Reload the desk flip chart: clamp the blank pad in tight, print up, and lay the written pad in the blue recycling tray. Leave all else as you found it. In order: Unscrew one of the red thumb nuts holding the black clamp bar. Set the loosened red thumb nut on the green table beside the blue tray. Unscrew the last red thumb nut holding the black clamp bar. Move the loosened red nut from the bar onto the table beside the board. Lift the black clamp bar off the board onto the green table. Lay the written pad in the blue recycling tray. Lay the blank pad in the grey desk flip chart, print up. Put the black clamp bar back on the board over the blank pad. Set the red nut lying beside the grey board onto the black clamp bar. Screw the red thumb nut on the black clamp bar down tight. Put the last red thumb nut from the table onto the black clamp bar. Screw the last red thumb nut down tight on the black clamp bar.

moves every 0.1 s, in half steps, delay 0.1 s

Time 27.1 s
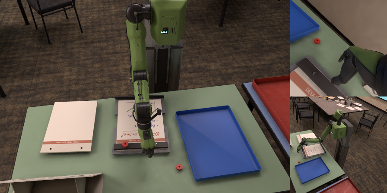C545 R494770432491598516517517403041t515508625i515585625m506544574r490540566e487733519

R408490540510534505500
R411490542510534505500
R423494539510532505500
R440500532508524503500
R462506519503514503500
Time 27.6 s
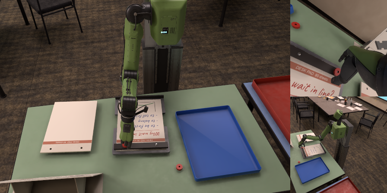C545 R474768443493596526489525404041t515508625i515585625m506544574r490540566e475735523

R482510509503506501500
R494508502
hold
R498500501500500500500
hold
R500502500
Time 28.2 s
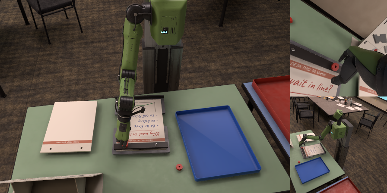C545 R470770445494596527484526405041t515508625i515585625m506544574r490540566e472735525

R500510500
R499518498
R499522498
R499522503
R502514516
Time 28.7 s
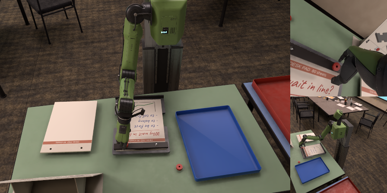C545 R470774444494596527484526405041t515508625i515585625m506544574r490540566e472736526

R507504528
R516498524499500498500
R524500516500500496500
R527500519502498495500i501492501
R521502526i502489501
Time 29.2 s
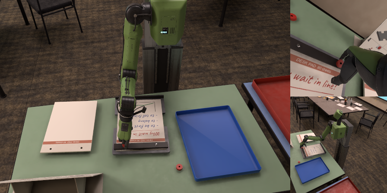C545 R473774449496596526485525405046t515508625i514594625m506544574r490540566e473738530

R508502531i501486501
R495502532503500501500i500485501
R481502527501502504500i499487500
R471500518500504504500i498493499
R468500506500504506500i498499499
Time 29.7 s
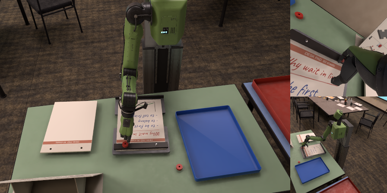C545 R473774456494596527484526405037t515508625i517576625m506544574r490540566e472740537

R470502495502502506500i498503500
R474500484501502504500i499507501
R483500479i499510501
R493500472i499512500
R503500471i500513500
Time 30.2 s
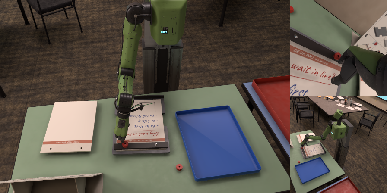C545 R467774454492596528482526405037t515508625i514577626m506544574r490540566e469739534

R518502474499498496500i500513499
R529500480500498496500i502509499
R533498491500496496500
R534498504500496494500i503498501
R529500514i503494501
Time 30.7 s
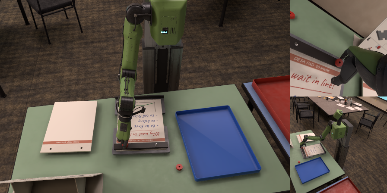C545 R472774449494596527484526405047t515508625i514595624m506544574r490540566e472738530

R522500524i502491502
R509500529i501488502
R497502531i500486501
R485504527501502504500i499485501
R471502520502504506500i498487500
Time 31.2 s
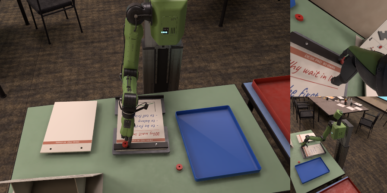C545 R475774454495596527486526404043t515508625i519588626m506544574r490540566e474740534

R464500508500504506500
R466500496500502506500i498500500
R473502487501502504500i497505500
R480502478501502502500i496508500
R492502473i497510500
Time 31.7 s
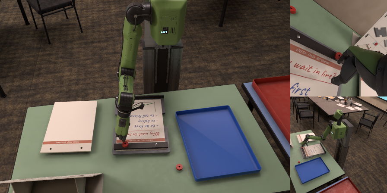C545 R468774455492596527482526405036t515508625i516575625m506544574r490540566e469740536

R503500471i498512500
R518500474500498496500i499512500
R527500481500498496500i500511499
R533500491500498494500i502505499
R537500502500496494500
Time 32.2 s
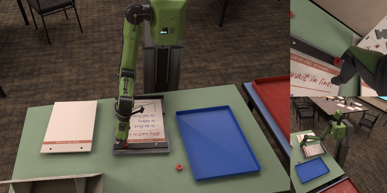C545 R470774449494596527483526405045t515508625i512592624m506544574r490540566e471738530

R531498514i504495501
R522500524501498497500i503491502
R509502529i502488502
R497502531i501485502
R484502530501502504500i499484501
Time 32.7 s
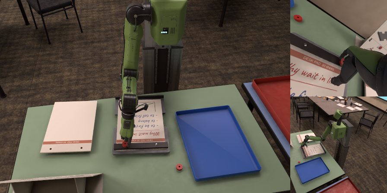C545 R476774452496596526486526404047t515508624i518595625m506544574r490540566e474739533

R475502523501504504500i498485500
R477500511501504504500
Ri498499500
Ri498503500
Ri498506500
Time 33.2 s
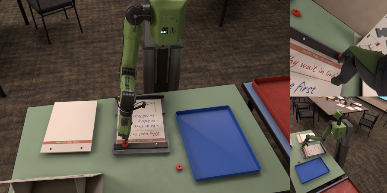C545 R472774456494596527484526405037t515508625i516577625m506544574r490540566e471740537

R500500500500500500500i498507500
Ri498508500
R499502498i499508500
Ri499509500
R497502497i499510500
R484502493501502502500i499510500
R476502488500502504500i499511499
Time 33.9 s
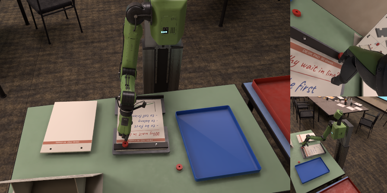C545 R472774457494596527484526405039t515508625i515581626m506544574r490540566e471740537

R475502480i499512499
R483502472501500502500i500513498
R496502469i501513499
R508500471i502509499
R519500477500498496500i502503500
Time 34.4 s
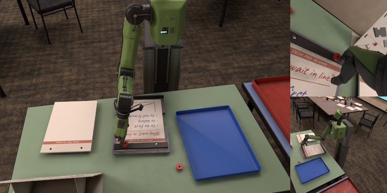C545 R467774452492596527482526405044t515508625i513591625m506544574r490540566e469739533

R525498486500498496500i501497500
R528498495500498494500i500492501
R530500505i501490501
R526500516500498496500i501489501
R518500525i501487501
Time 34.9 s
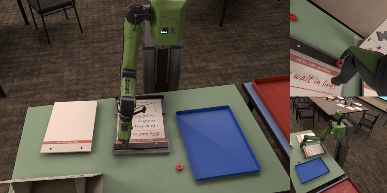C545 R473774449495596527485526405046t515508624i514594624m506544574r490540566e473738530

R506502532i501486501
R494502533501502502500i500485501
R479500528500502504500i499489500
R471500518500502506500i498495500
R468502506500504506500
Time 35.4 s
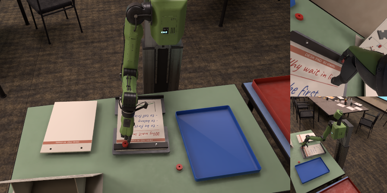C545 R474774455495596527485526405038t515508625i517578626m506544574r490540566e473740536

R470502495502504506500i498503500
R474500484i499506500
R482500477i499508500
R496500474i500509500
R506500472499498498500i500511500
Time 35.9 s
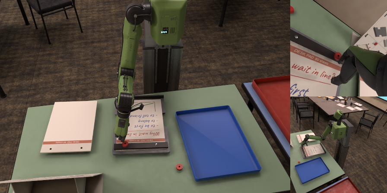C545 R467774454492596528482526405037t515508625i514576625m506544574r490540566e469739534

R518502476499498496500i501511499
R529500482500498494500i502509499
R534498493500496494500
R535498506500496494500
R530500516i503495501
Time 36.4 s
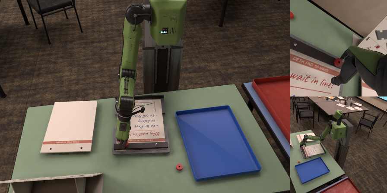C545 R471774448494596527484526405046t515508625i513594624m506544574r490540566e472738529

R520500524i503491502
R510502531i502488502
R497502531i500486502
R483502528501502504500i499485501
R471502520502502506500i497489500
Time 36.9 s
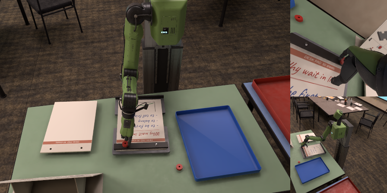C545 R476773453496596527486526404044t515508624i519590626m506544574r490540566e474740534

R466502507500504506500
R468502495500504506500i498501500
R473502485i497505500
R480502478i497508500
R493502472i497511500
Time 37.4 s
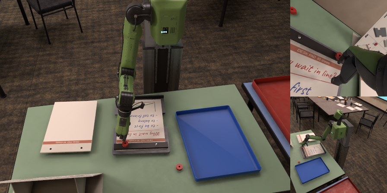C545 R468773455492596527483525405036t515508625i516574625m506544574r490540566e469739535

R505500470i499513500
R518500476500498496500i500513500
R528500483500498496500i501508500
R533500496500498496500i502502500
R531500507500498496500i503498500
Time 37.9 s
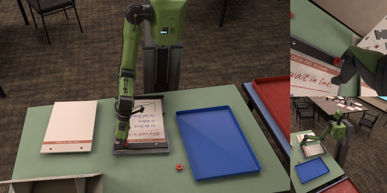C545 R470773448494596527483526405045t515508625i512592625m506544574r490540566e471738530

R524502518500498496500i503494500
R518502525i502491501
R507502529i500489501
R493500531i499489501
R479500523501502504500i498494500
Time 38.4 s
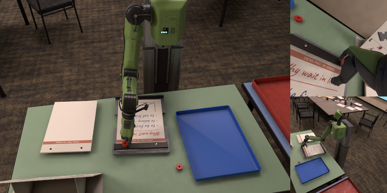C545 R476773452496596527486526405043t515508624i517587625m506544574r490540566e474739533

R472502515502502506500
R469502504500502506500i497502500
R468502495500504504500t500503500i498502500
R469502493496502506500i498504500
R475502491491500506500t500502500i499505500
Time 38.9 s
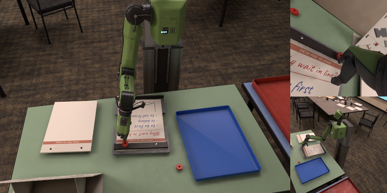C545 R469773456492596527483525405037t515509625i515578625m506544574r490540566e470740536

R481502479484498504500
R488504464477496502500t500505500i501496500
R503506458476494499500
R519506460478492498500t500505500
R526506468481492497500t500504500i501496500
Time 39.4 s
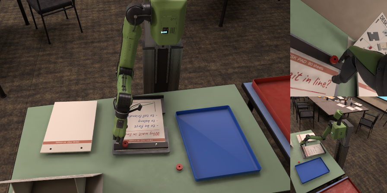C545 R465775448489599512485510402032t515514625i515579625m506544574r490540566e467740538

R524504478486494497500t500509499i501491499m500500498r500500498
R513502490t499500500i500501500m500499500r500500501
Rt500498500i500503500m500500501r500500501
hold
Rt500498500
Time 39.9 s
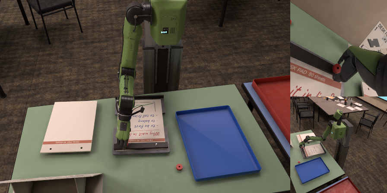C545 R470775442491600501489500401026t515518624i515576625m506543574r490540566e470741538

R502500499
hold
R502500499500500500500t500505500i500496500
R502500499
Rt500505500i500496500
Rt500504500i500496500
Rt500504500i500496500
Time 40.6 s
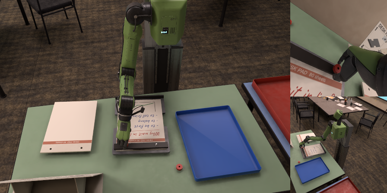C545 R470776442491600501489500401022t515521624i516573625m506544575r490540566e470741538

Rt500504500i500496500
Rt500504500i499496500
Rt500499500i500496500
Rt500499500i500498500
Rt500507498i501494498m500500499r500500499
